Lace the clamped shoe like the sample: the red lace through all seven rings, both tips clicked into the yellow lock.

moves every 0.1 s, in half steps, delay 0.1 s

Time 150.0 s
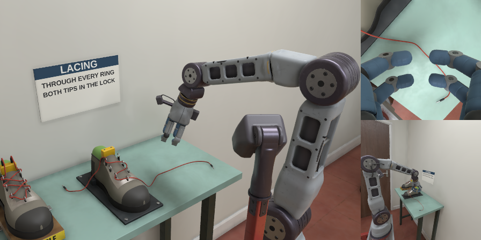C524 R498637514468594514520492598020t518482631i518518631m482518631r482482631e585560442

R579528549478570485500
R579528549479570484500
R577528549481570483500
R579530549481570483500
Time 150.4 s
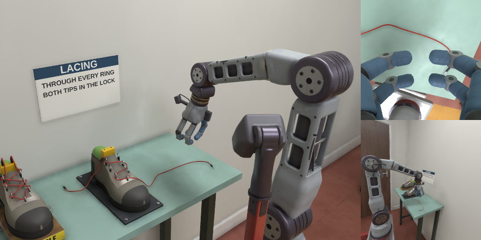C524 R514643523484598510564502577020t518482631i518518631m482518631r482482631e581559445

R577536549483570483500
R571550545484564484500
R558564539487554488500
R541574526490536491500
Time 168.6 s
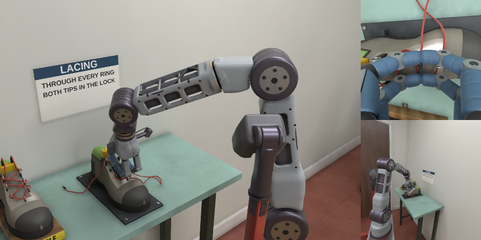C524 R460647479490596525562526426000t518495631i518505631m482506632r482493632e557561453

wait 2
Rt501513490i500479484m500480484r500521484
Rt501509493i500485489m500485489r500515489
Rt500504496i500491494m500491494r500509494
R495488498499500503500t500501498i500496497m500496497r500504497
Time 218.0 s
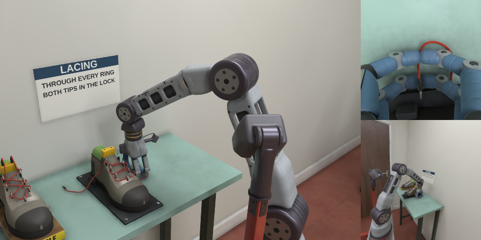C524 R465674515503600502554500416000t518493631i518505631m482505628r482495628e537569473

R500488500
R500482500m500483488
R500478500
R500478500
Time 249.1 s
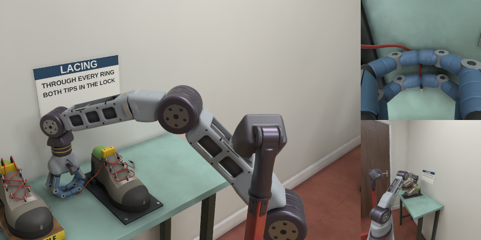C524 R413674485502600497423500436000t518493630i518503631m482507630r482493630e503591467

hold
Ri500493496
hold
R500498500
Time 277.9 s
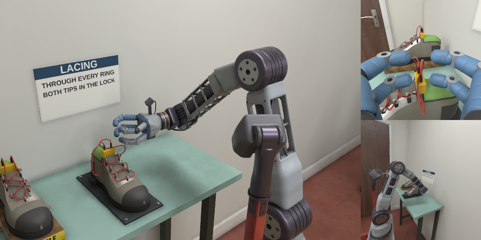C524 R455622501413508452452501587024t518480631i518520631m482520631r482480631e559563472

R561412534520530448500
R557406531523532445500
R549414529521530450500
R537432525516526460500
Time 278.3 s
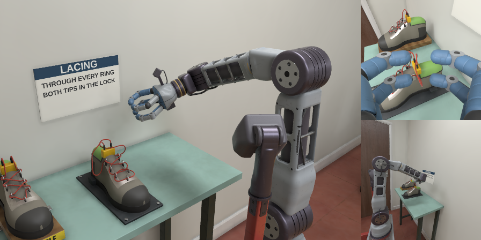C524 R467605508414544473471501596024t518480631i518520631m482520631r482480631e576559451

R526452519512520473500
R517472511507512483500
hold
hold
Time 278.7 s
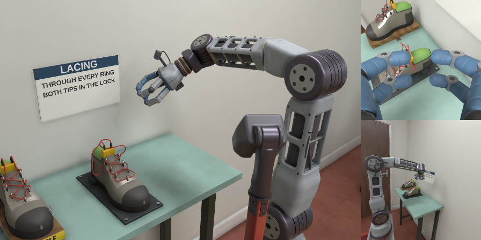C524 R471599511419557484480500598024t518480631i518520631m482520631r482480631e580559447

R499502498500500500500
hold
R500500500
hold
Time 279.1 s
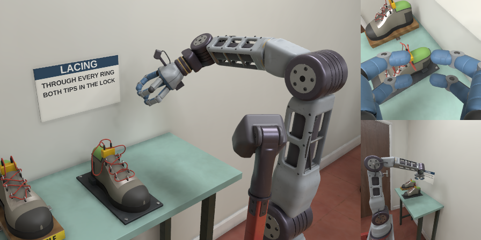C524 R471599511419557484481500598024t518480631i518520631m482520631r482480631e580559447

hold
hold
hold
hold
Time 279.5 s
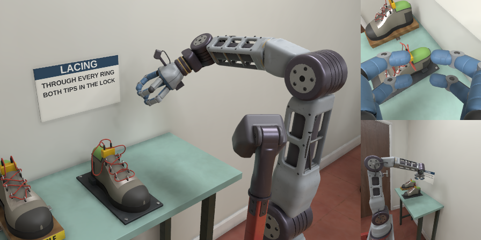C524 R471599511419557484480500598024t518480631i518520631m482520631r482480631e580559447

hold
hold
hold
hold
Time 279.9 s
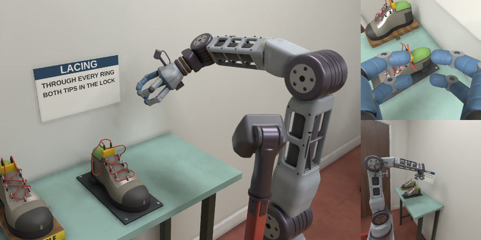C524 R471599511419557484480500598024t518480631i518520631m482520631r482480631e580559447

done
